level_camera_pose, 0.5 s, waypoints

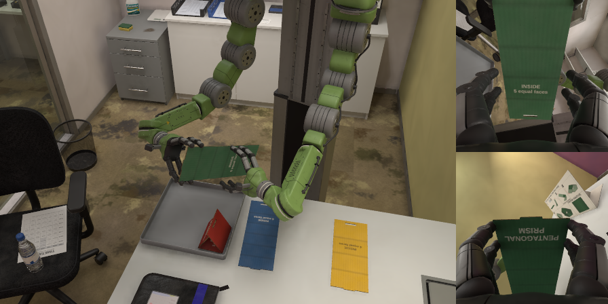R -139 886 999, 62 -6 -78, -30 90 -31, 113, tips 19 -65 148, 18 64 148, -18 64 147, -18 -65 147. L -9 942 1044, -62 8 78, 29 -90 33, 111, tips 18 64 146, 18 -63 147, -18 -64 147, -18 63 146. Base. Camera 1250, -2 64 76, 100 2 0
R465722500562494422470590469113t500500500i500500500m500500500r500500500 L498735511438508578529410533111t500500500i500500500m500500500r500500500 B500500500

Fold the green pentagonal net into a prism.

R460718497554491416464587467099t500528503i500459501m500457500r500544501 L503722507431533564518422560077t500485500i500522500m500521500r500476500
